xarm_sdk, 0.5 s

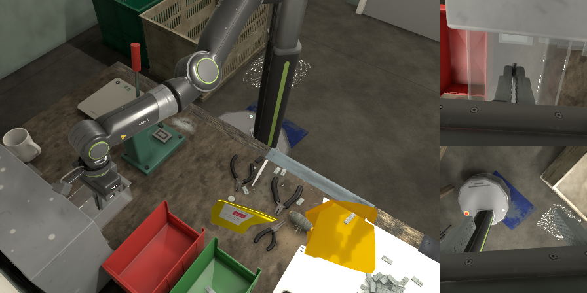R 312 -317 450, 0 0 -100, 0 -100 0, 110. L 542 706 246, 12 13 -98, 71 -70 0, 5. Camera 335 1152 1004, -11 -60 -79, -99 14 2
right.set_servo_cartesian([312.0, -317.4, 449.6, 179.8, 0.0, 0.0])
right.set_gripper_position(850)
left.set_servo_cartesian([542.3, 706.3, 245.8, -179.9, -10.0, 45.5])
left.set_gripper_position(38)

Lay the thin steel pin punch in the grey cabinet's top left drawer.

right.set_servo_cartesian([312.2, -317.2, 449.6, 179.8, 0.1, -0.1])
left.set_servo_cartesian([543.4, 706.3, 244.9, -179.9, -9.9, 45.9])
left.set_gripper_position(154)
